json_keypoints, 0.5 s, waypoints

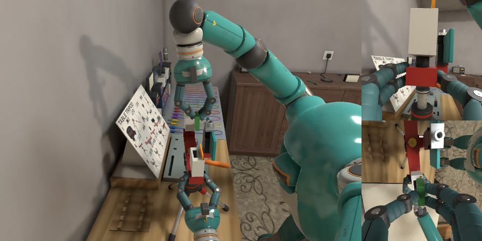R 451 91 469, -14 -2 -99, -98 -12 14, 4, tips 0 -11 144, 12 11 145, -12 10 146. L 444 121 276, 18 -92 34, -98 -19 0, 35, tips 0 27 145, 12 -26 146, -12 -25 146. Base. Camera 453 655 747, 6 -88 -47, -100 -8 1
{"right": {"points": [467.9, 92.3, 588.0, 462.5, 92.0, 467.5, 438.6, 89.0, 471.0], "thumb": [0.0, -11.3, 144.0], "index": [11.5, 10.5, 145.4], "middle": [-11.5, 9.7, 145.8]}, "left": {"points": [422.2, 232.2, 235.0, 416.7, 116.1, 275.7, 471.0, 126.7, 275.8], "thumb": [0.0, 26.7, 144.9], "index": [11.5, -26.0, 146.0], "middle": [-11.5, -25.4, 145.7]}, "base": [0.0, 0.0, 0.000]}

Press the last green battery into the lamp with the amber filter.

{"right": {"points": [469.7, 117.7, 547.7, 462.2, 117.1, 427.5, 442.6, 114.7, 430.4], "thumb": [0.0, 20.0, 123.8], "index": [11.5, -13.2, 132.8], "middle": [-11.5, -16.0, 132.2]}, "left": {"points": [422.3, 230.7, 234.3, 424.7, 115.9, 274.8, 464.6, 123.9, 274.6], "thumb": [0.0, -8.2, 129.0], "index": [11.5, 1.9, 135.0], "middle": [-11.5, 3.7, 132.9]}, "base": [0.0, -0.1, 0.000]}
